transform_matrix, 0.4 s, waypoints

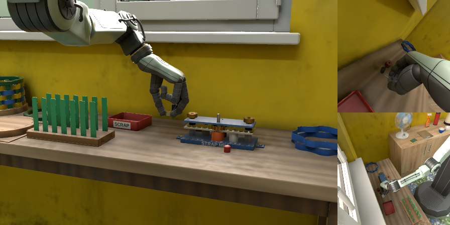R 679 -247 67, 3 -1 -100, -5 -100 0, 15, tips 20 38 149, 31 73 150, 8 71 150, -13 49 71. Camera -351 -340 304, 97 9 -23, 9 -100 0
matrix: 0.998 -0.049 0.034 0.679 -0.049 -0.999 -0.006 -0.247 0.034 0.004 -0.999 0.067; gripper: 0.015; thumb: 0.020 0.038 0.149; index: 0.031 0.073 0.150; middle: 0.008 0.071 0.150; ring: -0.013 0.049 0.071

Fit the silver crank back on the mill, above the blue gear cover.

matrix: 0.995 -0.032 0.094 0.634 -0.031 -0.999 -0.011 -0.310 0.095 0.008 -0.995 0.107; gripper: 0.000; thumb: 0.021 0.047 0.146; index: 0.030 0.067 0.148; middle: 0.008 0.067 0.148; ring: -0.013 0.051 0.068
